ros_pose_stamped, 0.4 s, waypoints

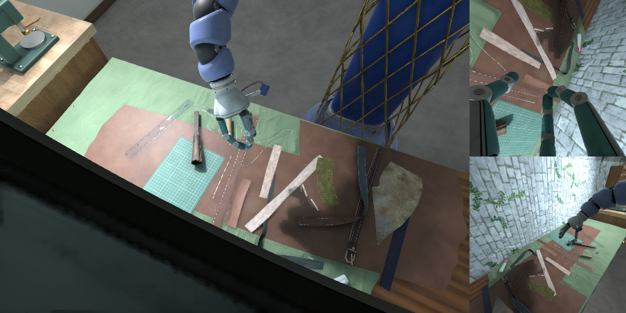R 678 -374 182, 40 51 -76, 88 1 47, 35, tips 0 -60 147, 8 4 147, -7 4 147. Camera 974 -238 775, -38 -22 -90, -41 91 -5
pose: {position: {x: 0.6779, y: -0.3737, z: 0.1825}, orientation: {x: -0.614, y: -0.711, z: -0.343, w: 0.017}}
gripper: {position: 0.0353}
thumb: {thumb_x: 0.0000, thumb_y: -0.0597, thumb_z: 0.1467}
index: {index_x: 0.0075, index_y: 0.0043, index_z: 0.1468}
middle: {middle_x: -0.0075, middle_y: 0.0043, middle_z: 0.1468}

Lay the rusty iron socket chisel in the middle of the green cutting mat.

pose: {position: {x: 0.6507, y: -0.4935, z: 0.1554}, orientation: {x: -0.760, y: -0.510, z: -0.402, w: 0.026}}
gripper: {position: 0.0343}
thumb: {thumb_x: 0.0000, thumb_y: -0.0596, thumb_z: 0.1467}
index: {index_x: 0.0068, index_y: 0.0040, index_z: 0.1465}
middle: {middle_x: -0.0068, middle_y: 0.0040, middle_z: 0.1465}
